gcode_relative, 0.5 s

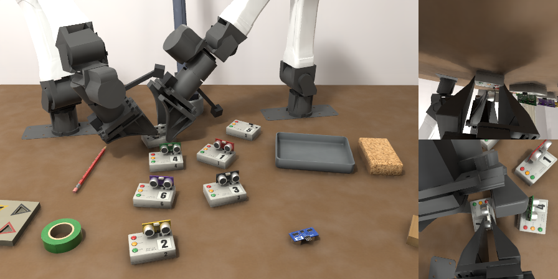R 171 -93 43, -15 47 -87, 96 27 -2, 13. L 149 -60 19, 20 -68 -70, 96 28 -1, 49. Camera 1000 -105 480, -86 15 -49, 17 99 0

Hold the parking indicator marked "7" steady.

T1 G91 G1 X0.3 Y2.4 Z10.5 A2.0 B-1.7 C0.1 S3.0
T2 G91 G1 X0.0 Y0.0 Z0.0 A0.0 B0.0 C0.0 S39.2
